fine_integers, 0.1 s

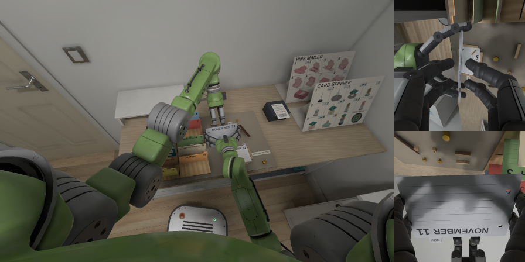R 498 -79 183, 85 12 -52, -22 96 -15, 126, tips 18 -80 142, 18 82 141, -18 82 141, -18 -81 142. L 519 -51 252, -45 -24 -86, 86 13 -49, 16, tips 18 16 146, 18 -16 146, -18 -16 146, -18 16 146. Base. Camera 102 6 853, 51 5 -86, 10 -99 0
49805,-7910,18303,-3261,20896,-222,12610,1842,-8008,14211,1842,8190,14120,-1842,8177,14106,-1842,-8110,14154,51893,-5118,25208,-18145,-21961,7153,1573,1840,1615,14632,1842,-1559,14648,-1842,-1587,14640,-1842,1621,14642,0,0,0

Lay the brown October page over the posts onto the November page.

49066,-8883,16851,-3350,21600,-174,12610,1842,-5608,14911,1842,4690,15020,-1842,4608,15040,-1842,-4073,15146,51614,-1695,26956,-18518,-22626,5731,1557,1840,1608,14634,1842,-1518,14634,-1842,-1575,14636,-1842,1609,14646,15,21,2
